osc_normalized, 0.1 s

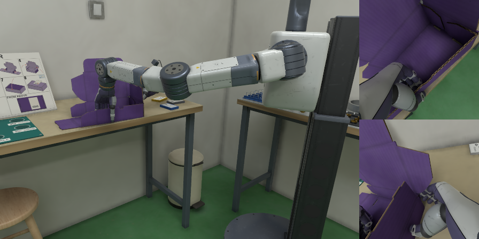R 710 21 872, 29 73 -62, 88 -46 -13, 64, tips 9 12 125, 20 90 126, 4 91 126, -13 91 122, -27 92 108. L 711 209 835, -25 23 -94, -70 63 34, 0, tips 16 -40 122, 21 -54 121, 5 -54 121, -13 -59 120, -28 -59 109. Camera 89 1115 1186, 32 -90 -31, -94 -34 3

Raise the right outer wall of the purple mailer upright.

[-0.008, 0.006, 0.003, 0.000, 0.000, 0.000, 0.07, -0.002, 0.008, -0.007, 0.000, -0.011, -0.007, 0.000, -0.008, -0.006, 0.000, -0.006, 0.000, 0.001, -0.009, 0.003, 0.000, 0.000, 0.000, 0.000, 0.000, 0.000, 1.00, 0.000, 0.000, 0.000, 0.000, 0.000, 0.000, 0.000, 0.000, 0.000, 0.000, 0.000, 0.000, 0.000, 0.000, 0.000]
